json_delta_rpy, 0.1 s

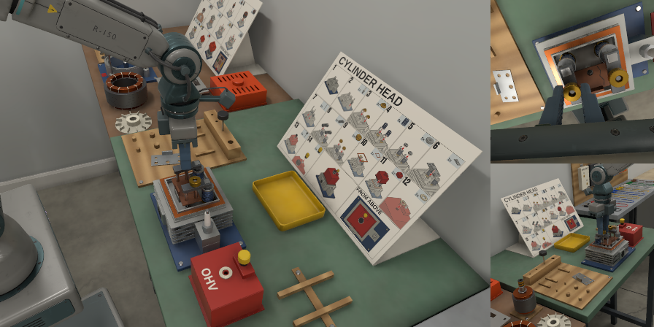R 449 -70 945, 1 0 -100, -41 -91 0, 22. Base. Camera 188 -606 1454, 46 59 -66, 81 -58 5

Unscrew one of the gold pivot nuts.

{"arm": {"position": {"x": 0.5, "y": 0.1, "z": 0.0}, "rotation": {"roll": -0.2, "pitch": 0.0, "yaw": 11.8}, "grip": 0.08}}
